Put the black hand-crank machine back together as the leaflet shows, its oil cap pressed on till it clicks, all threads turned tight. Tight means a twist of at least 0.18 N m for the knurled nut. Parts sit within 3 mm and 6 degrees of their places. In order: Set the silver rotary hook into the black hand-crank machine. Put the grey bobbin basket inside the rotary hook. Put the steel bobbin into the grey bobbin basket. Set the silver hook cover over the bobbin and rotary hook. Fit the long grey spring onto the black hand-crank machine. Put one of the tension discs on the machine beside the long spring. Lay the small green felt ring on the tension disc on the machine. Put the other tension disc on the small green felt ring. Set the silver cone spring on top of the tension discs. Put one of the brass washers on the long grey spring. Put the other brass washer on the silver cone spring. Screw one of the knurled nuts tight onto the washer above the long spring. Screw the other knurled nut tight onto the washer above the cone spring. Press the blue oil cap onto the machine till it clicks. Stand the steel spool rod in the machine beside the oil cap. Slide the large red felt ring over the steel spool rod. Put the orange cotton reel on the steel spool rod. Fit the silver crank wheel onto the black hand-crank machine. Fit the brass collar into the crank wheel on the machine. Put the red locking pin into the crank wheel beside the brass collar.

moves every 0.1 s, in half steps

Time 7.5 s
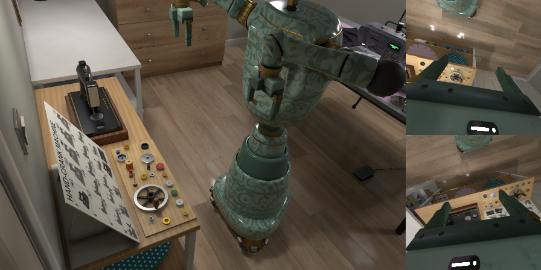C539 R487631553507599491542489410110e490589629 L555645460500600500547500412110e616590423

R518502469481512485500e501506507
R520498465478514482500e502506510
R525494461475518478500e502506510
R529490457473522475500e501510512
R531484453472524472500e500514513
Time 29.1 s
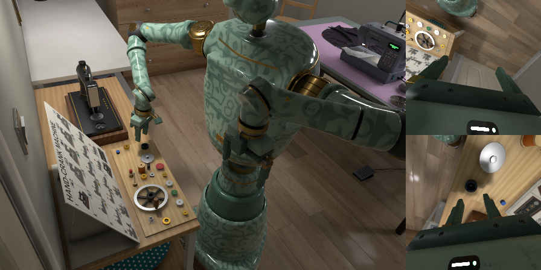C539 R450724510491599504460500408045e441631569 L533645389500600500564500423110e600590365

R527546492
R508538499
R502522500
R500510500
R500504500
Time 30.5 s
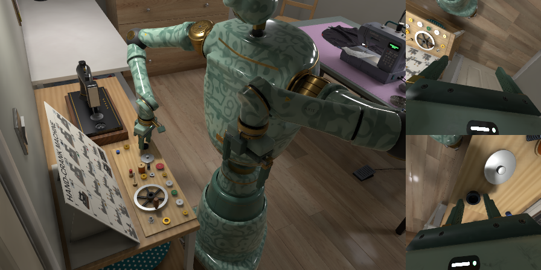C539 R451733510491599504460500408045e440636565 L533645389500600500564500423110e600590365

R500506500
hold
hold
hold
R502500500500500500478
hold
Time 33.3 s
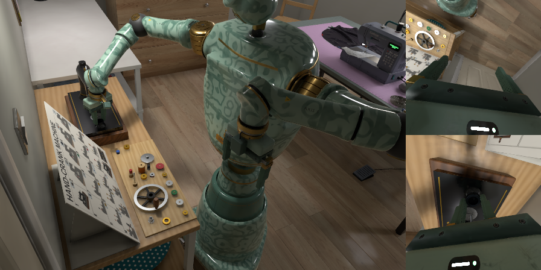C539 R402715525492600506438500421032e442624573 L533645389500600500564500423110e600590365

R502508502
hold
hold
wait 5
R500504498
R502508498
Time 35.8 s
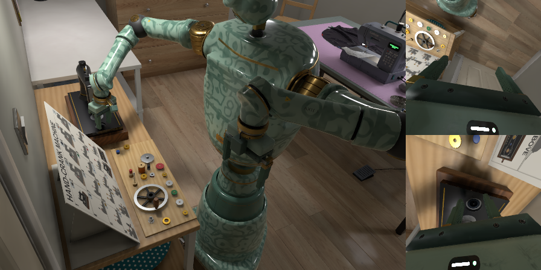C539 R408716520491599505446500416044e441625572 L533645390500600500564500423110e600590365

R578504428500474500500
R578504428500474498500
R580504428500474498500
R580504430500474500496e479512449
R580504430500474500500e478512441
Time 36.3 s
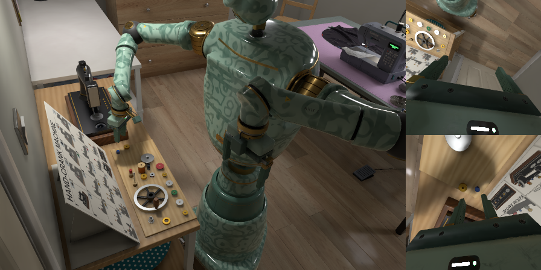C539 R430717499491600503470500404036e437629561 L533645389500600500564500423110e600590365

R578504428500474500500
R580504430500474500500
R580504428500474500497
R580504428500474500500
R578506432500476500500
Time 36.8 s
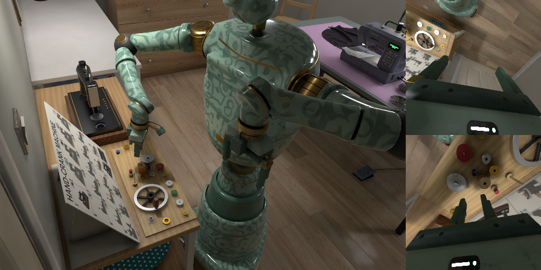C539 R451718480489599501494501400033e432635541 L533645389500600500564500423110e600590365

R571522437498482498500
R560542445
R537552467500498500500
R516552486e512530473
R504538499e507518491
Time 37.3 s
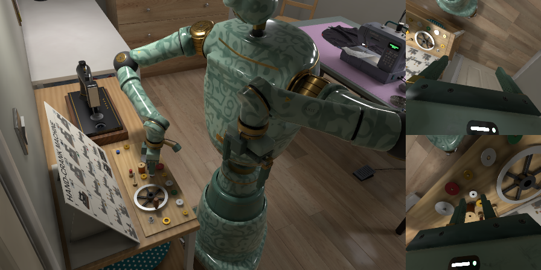C539 R464729468490599501503501400033e435644524 L533645389500600500564500423110e600590365

R500520502498500500500
R500510500
R500506500
hold
hold
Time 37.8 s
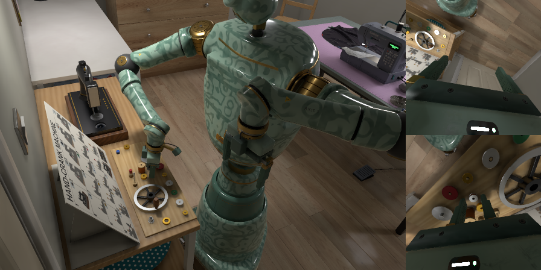C539 R464732468490599500503500400033e436646524 L533645389500600500564500423110e600590365

hold
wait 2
R500504500
R500510500
R500512500
R500508502
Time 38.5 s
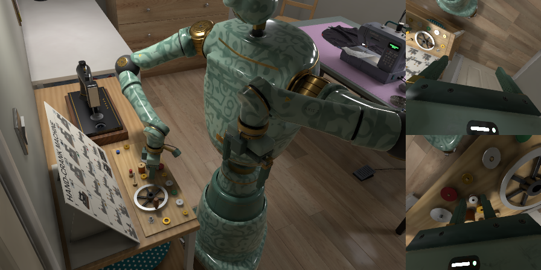C539 R464734468490599500503500400033e436647524 L533645389500600500564500423110e600590365

R500504502
hold
hold
R500500500500500500478
hold
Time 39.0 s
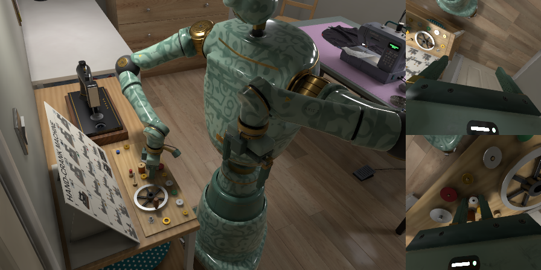C539 R464734468490599500503500400018e436648524 L533645389500600500564500423110e600590365

hold
hold
hold
R502500500500500500492
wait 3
R500486500
R500468500500502500500
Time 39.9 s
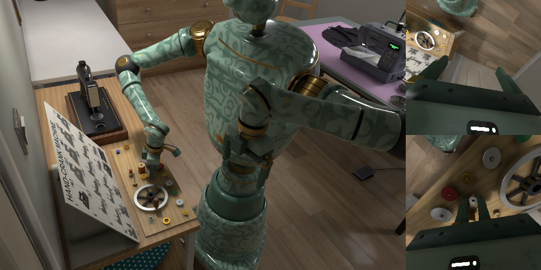C539 R464733468490599500503500400018e436647524 L533645389500600500564500423110e600590365

R500442502500508500500
R497420504500514500500
R483414518500520498500
R465420536500522498500
R440448555500524498500
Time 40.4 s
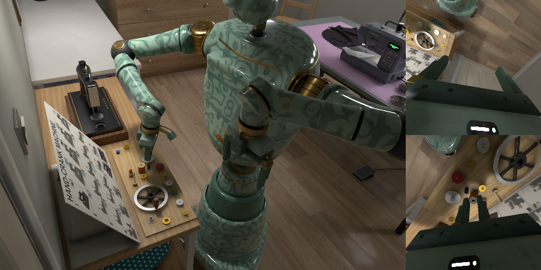C539 R459713473490600500487499401018e432636531 L533645389500600500564500423110e600590365

R424478569502524500500
R417494576502524500500
R417498576500524500500
R417498576500524500500
R417498576502524502500
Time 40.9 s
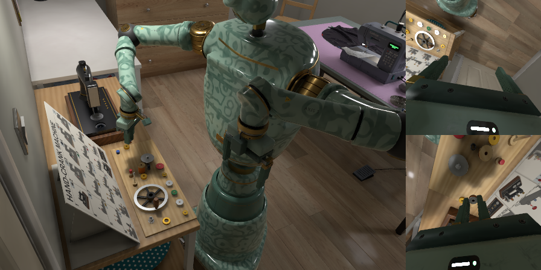C539 R437711493492600503465500406018e435629555 L533645389500600500564500423110e601590365

R417498576502522502500
R417498576500522502500
R419496576500524500500
R419496576500524500500
R420496574500524502500e516484530
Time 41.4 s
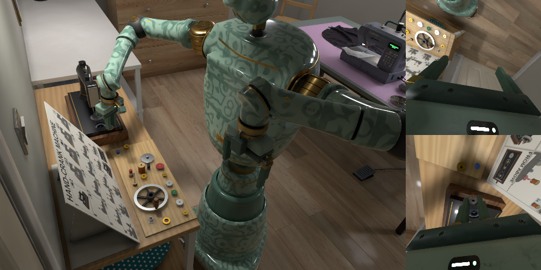C539 R415711513492600505446500416018e441625571 L533645389500600500564500423110e601590365

R422500572502522502500
R436510558502514502500
R454520542
R473524525500502502500
R491520509
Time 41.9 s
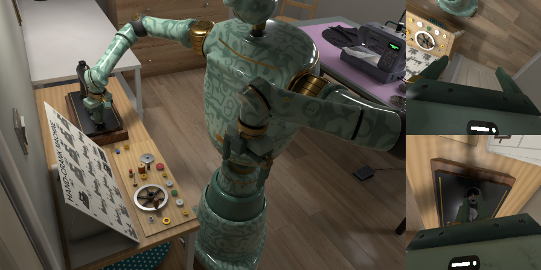C539 R402715525492599506438500421018e442624573 L533645389500600500564500423110e601590365

R500512502
R502508500
hold
hold
hold
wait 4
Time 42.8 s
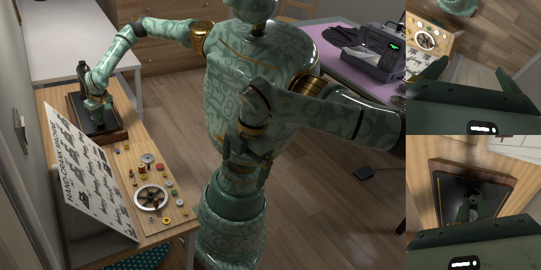C539 R402717525492599506438500421018e442625573 L533645389500600500564500423110e600590365

R500504500
R500508502
R500510502
R500510500
R500510500
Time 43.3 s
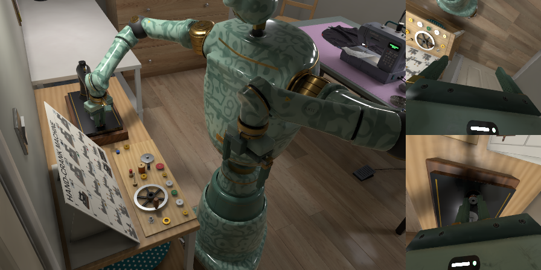C539 R402719525492599506438500421018e442626572 L533645389500600500564500423110e600590365

R500506500
hold
hold
R500500502500500500510
R500500502500500500508
hold
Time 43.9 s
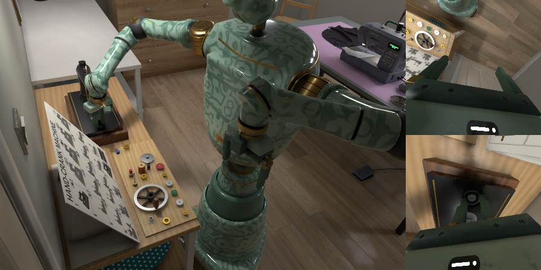C539 R402720524491599506438499421027e441626571 L533645389500600500564500423110e601590365

hold
R504498503500500498506
hold
R510494503502496498500
R527482492502490500500
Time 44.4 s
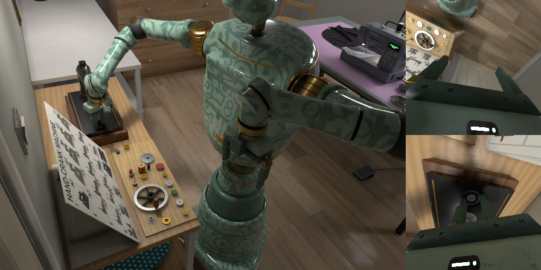C539 R402720524491599505439499421030e442626571 L532645389500600500564500423110e601590365

R552472477502484498500
R576474460502478498500
R585494449500476498497
R590508445500476498500
R590508445500476498500e485508474
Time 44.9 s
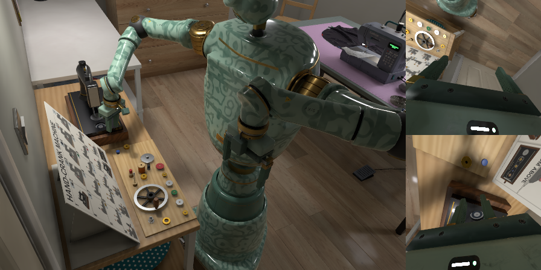C539 R420717514491599504455500411032e442626572 L533645389500600500564500423110e600590365

R592506444500476500500
R592504444500476500500
R594506444500476498500
R590508445500476498496
R588516447500480500500
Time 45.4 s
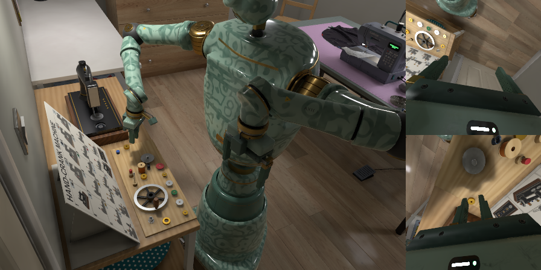C539 R444718499490599503476500403025e437631561 L533645389500600500564500423110e600590365

R581524450500484500500
R557538467
R526546485
R506536497
R502522498
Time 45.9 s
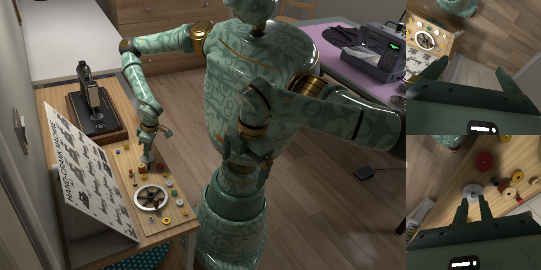C539 R457728491490599502483500401025e435640549 L533645389500600500564500423110e600590365

R500512500
hold
hold
R500500500
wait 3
R500506502e499498496
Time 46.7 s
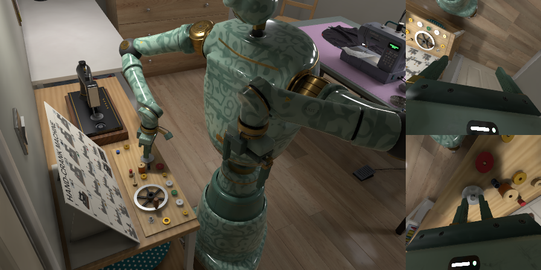C539 R456729491490599502483500401025e436641549 L533645389500600500564500423110e600590365

R500514502
R500514500
R500512500
R500508500
R500506500
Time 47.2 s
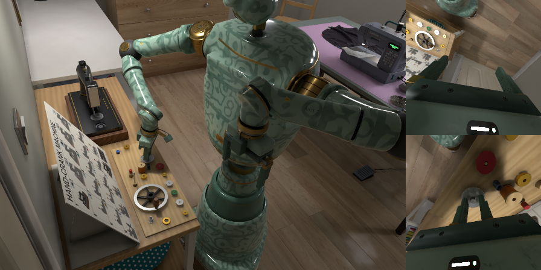C539 R456733491490599502483500401025e436642548 L533645389500600500564500423110e600590365

hold
hold
R500498502500500500482
hold
hold
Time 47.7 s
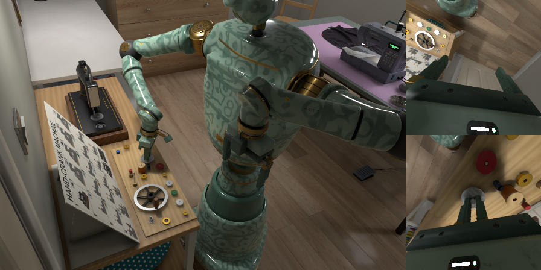C539 R456733492490599502483500401012e436642548 L533645389500600500564500423110e600590365

R502500500
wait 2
R500486500
R500470500
R500442502500508500500
R495420505500514500500
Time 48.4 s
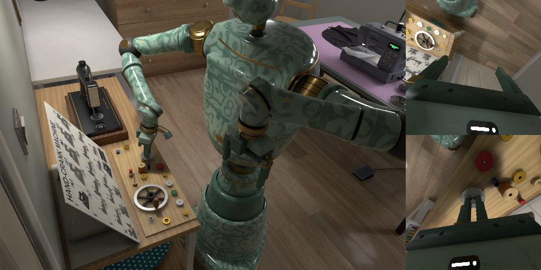C539 R456726492490599502481500402012e435639549 L533645389500600500564500423110e600590365

R471420520500518500500
R443436537500522500500
R421460550500524500500
R408480556500522500500
R406490558500522500500
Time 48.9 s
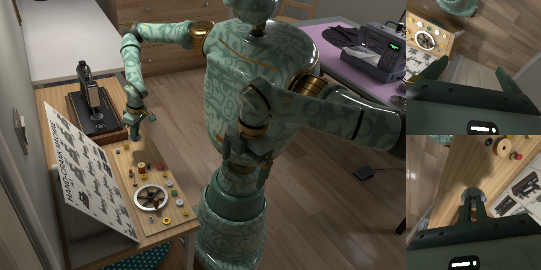C539 R441713501491600504463500407012e438628565 L533645390500600500564500423110e600590365

R406490558500522500500
R406490558500522500500
R403490560500522502500
R406490558502522502500
R408492556502522502500e505488509
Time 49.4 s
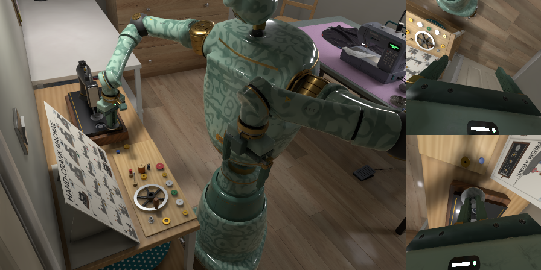C539 R415710517492600505445500417012e443624574 L533645390500600500564500423110e601590365

R425504547500516502500e500494500
R443514537500508502500e497500496
R467520522
R487520506
R498514500
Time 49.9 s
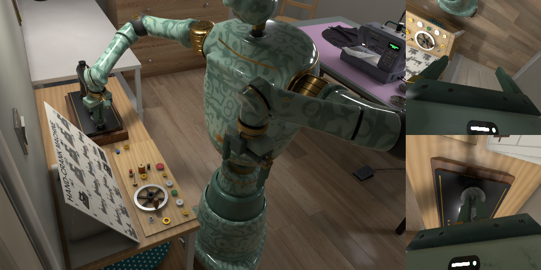C539 R402714525492599506438500421012e442624573 L533645389500600500564500423110e600590365

R502508500
hold
hold
hold
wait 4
R500502500
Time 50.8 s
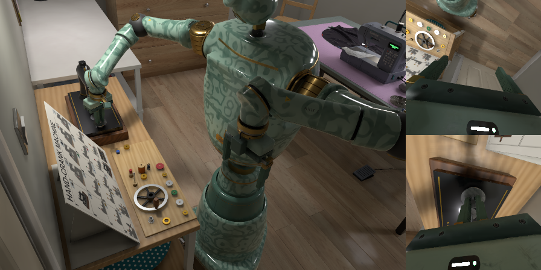C539 R402715525492599506438500421012e442624573 L533645389500600500564500423110e600590365

R502508500
R502512500
R500512500
R500510500
R502508500
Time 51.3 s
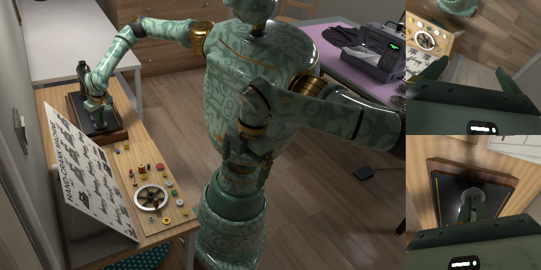C539 R402718525492599506438500421012e442625572 L533645389500600500564500423110e600590365

hold
hold
hold
R500498500500500500510
R500498500500500500508
hold
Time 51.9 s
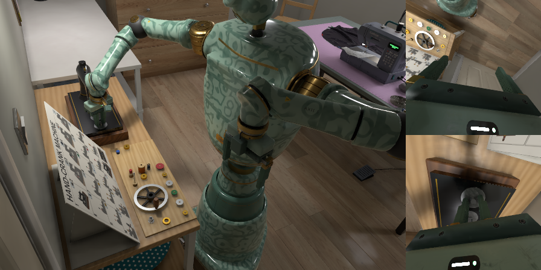C539 R402719525492599506438500421020e442626572 L533645389500600500564500423110e600590365

hold
R500494500500498500506
R502486500500494498500
R509476495500488498500
R520468485500478498500
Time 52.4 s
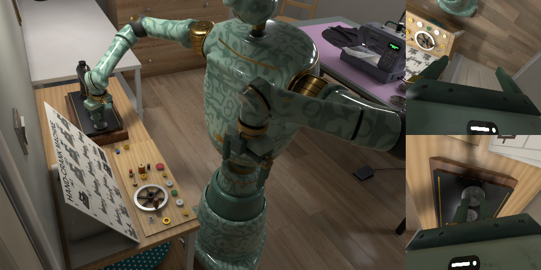C539 R403717525492600506441501419026e442625573 L533645389500600500564500423110e600590365

R534472472500468498500
R550488460501464496500
R559502453503464496500
R561506450503462496500
R559506449501462496500
